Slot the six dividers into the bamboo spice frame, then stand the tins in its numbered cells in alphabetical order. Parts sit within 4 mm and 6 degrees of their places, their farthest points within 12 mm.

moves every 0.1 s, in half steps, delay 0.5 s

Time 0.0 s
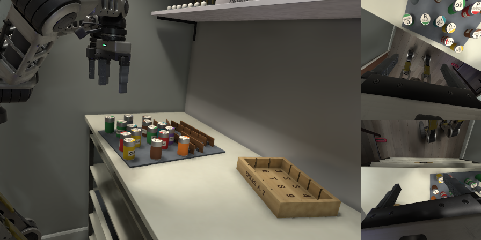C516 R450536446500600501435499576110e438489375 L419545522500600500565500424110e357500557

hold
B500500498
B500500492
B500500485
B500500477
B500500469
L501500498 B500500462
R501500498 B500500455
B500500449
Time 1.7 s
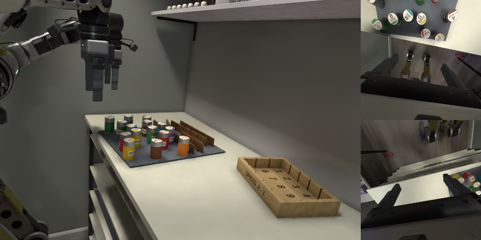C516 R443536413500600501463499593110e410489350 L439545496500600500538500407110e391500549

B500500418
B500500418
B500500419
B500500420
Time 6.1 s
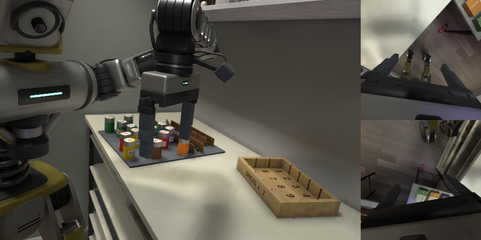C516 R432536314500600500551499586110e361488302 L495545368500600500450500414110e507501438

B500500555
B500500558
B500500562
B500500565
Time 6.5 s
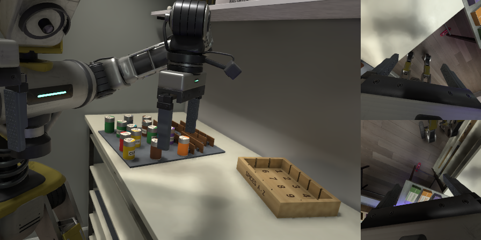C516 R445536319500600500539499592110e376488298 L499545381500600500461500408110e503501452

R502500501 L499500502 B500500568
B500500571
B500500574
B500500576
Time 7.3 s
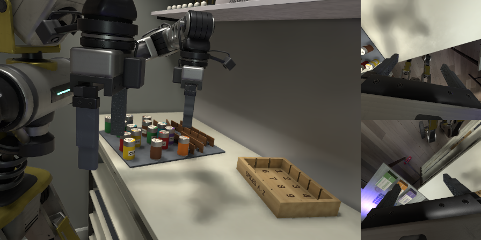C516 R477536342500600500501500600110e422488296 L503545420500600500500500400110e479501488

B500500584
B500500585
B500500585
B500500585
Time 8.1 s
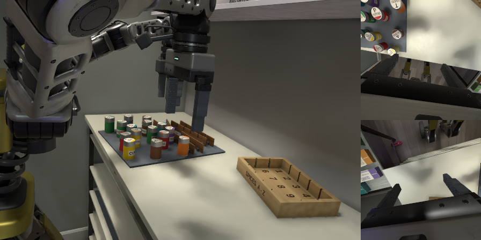C516 R501536387500600500452500588110e475488320 L486545468500600500549500413110e432501515

B500500582
B500500581
B500500580
B500500578
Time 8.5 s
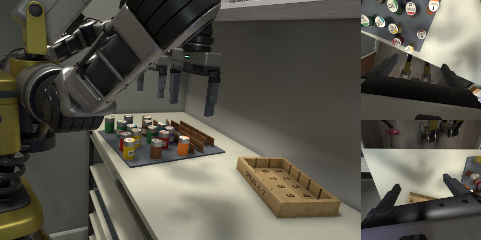C516 R504536414500600500431500572110e497488342 L468545488500600500570500428110e404501519

B500500576
B500500573
B500500570
B500500567
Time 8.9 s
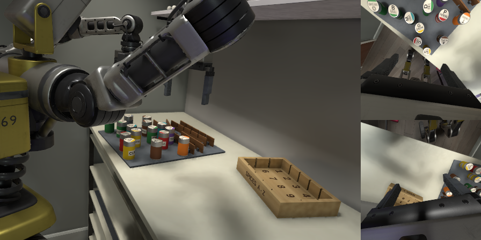C516 R500536439500600500415500553110e511488367 L447545502500600500585500448110e377501516

B500500565
B500500561
B500500558
B500500554
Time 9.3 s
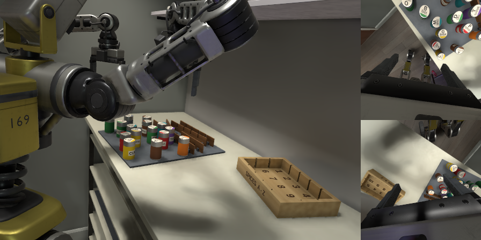C516 R492536460500600500405500532110e518488393 L426545509500600500595500468110e354501508

B500500550
R501500498 B500500546
B500500542
B500500537
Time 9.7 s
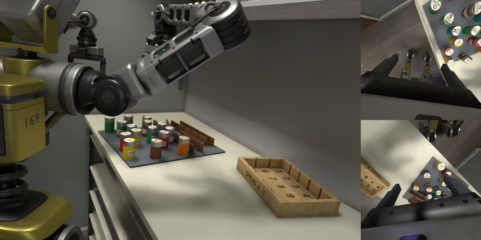C516 R481536476500600500401500514110e519488415 L407545512500600500599500487110e337501497

L502500501 B500500533
B500500529
B500500524
B500500519
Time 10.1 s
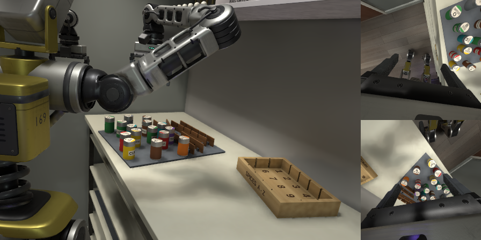C516 R471536486499600500400499499110e518488432 L392545511500600500600500502110e325501486

B500500514
R503500499 B500500510
hold
R500500500
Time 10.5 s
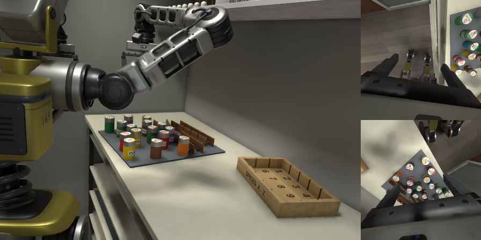C516 R464536492499600500400500490110e515488442 L383545510500600500599500511110e319501479

hold
hold
hold
hold
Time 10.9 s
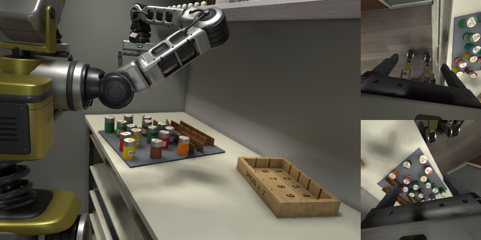C516 R461536494499600500401499487110e514489445 L380545509500600500599500514110e317501476

R505500503500504500500
R512498504502512501500
R520496505504520502500
R526496506503526504500
R533496510504532504500e515514479
R539498511506540505500e515516474
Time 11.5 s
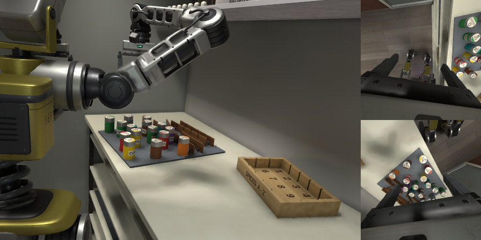C516 R462536494499600500401499488110e514489445 L380545509500600500599500514110e317501476

R544500511505546507500e518524473
R550502512502550510500e521530475
R555504512502554510500e523536476
R554508509501558512500e523540476
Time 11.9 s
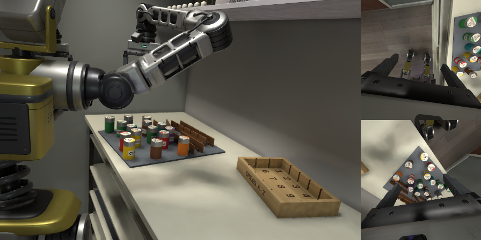C516 R467535495497600503400497507110e517492442 L380545509500600500599500514110e317500476

R554514509500562513500e521544479
R554520509497564514500e521548484
R551526510495564515500e521554490
R546530512493564514500e517554497
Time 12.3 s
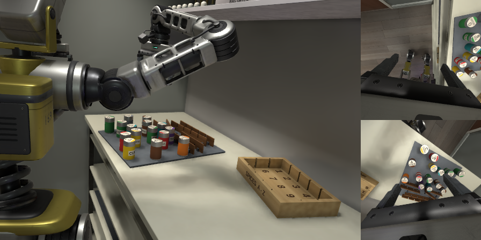C516 R476535498493599507408491539110e521496437 L380545509500600500599500514110e317501476

R538536514488562514500e515554505
R530538517487560513500e513550511
R521540520487558513500e510552516
R514542521486558511500e507550521
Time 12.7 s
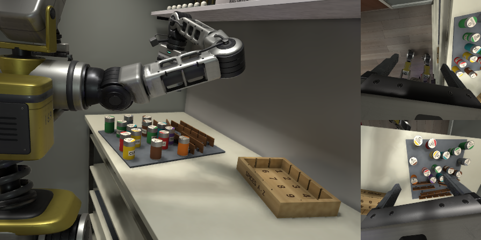C516 R490540500485598511443482580110e527509432 L380545509500600500599500514110e317501476

R508540524483554507500e504546531
R503538526482550504500e503538539
R497534528483548503500e500530540
R495528529485546499500
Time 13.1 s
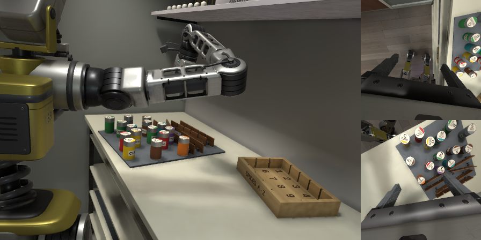C516 R496547503480597510482486597110e529518433 L380545509500600500599500514110e317501476

R492524530485544495500
R492520530486542493500e490512542 Le500502500
R492516530488538492500e489502539
R492510530492538489500e490496538
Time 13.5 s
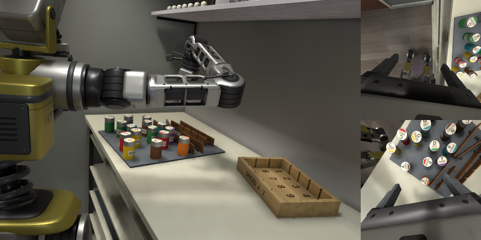C516 R497556509478597506526500596110e530529442 L380545509500600500599500514110e317501476

R492508525493534487500e489494535 Le500496500
R494504521495530488500e490492529 Le501498498
R497498519497526487500e487492525
R500496518499522488500e489488521
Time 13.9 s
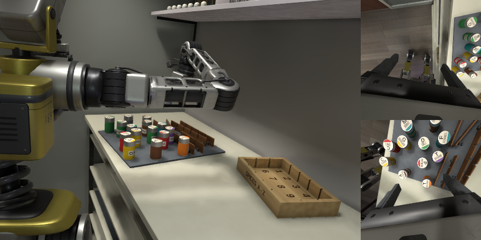C516 R495561516483599502555508583110e528532451 L380545509500600500599500514110e317501476

R500496513498520490500e492488516
R499496511499516493500
R501498507501510494500
R500498504500506496500
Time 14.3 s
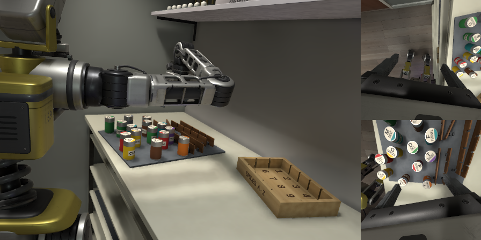C516 R494562521493600500573505568110e526531458 L380545509500600500599500514110e317500476

hold
hold
hold
R507506513502500501460
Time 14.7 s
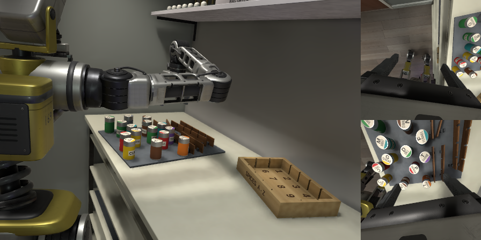C516 R494561523499600500581500558110e524529461 L380545509500600500599500514110e317500476

R514514530504500502460
R522526554504500504460
R534534575506500505460
R541542592511500505460
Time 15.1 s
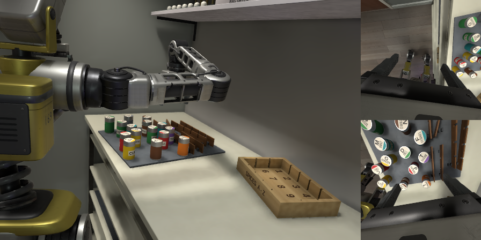C516 R494560523500600500582500557110e524529462 L380545509500600500599500514110e317500476

R544546600513500506486
R546546601511500505500
R542542595511500505500e455502563
R537536579509500504500
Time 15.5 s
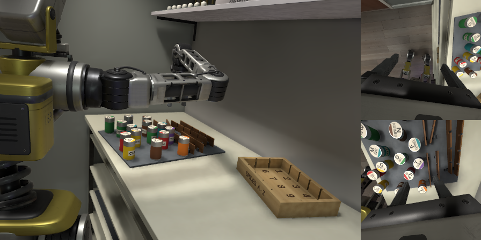C516 R499566534497600503582501557032e522530466 L380545509500600500599500514110e317500476

R529526563507500504500
R519518543505500503500
R510510525
R505504512504500500500
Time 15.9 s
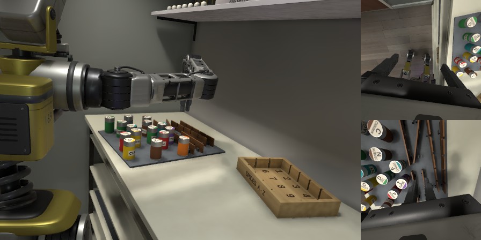C516 R509576556492599510582501557018e514531478 L380545509500600500599500514110e317500476

R502502505
hold
hold
R500522500
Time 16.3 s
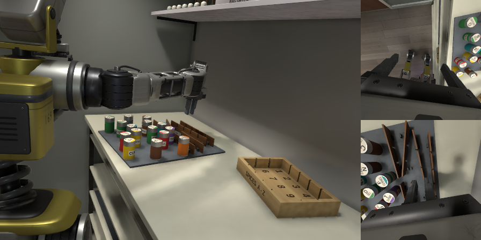C516 R513580565490599513582501557018e505532487 L380545509500600500599500514110e317500476

R500548500
R497568501
R497578501
R497572501
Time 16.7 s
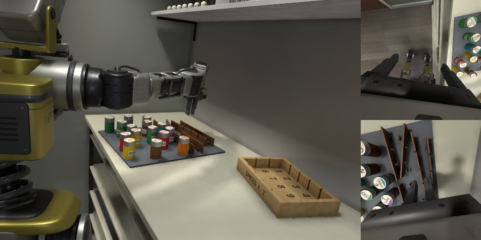C516 R513580566490598515582500557018e505532487 L380545509500600500599500514110e317500476

R500558500
R500538500
R500522500
R500510500
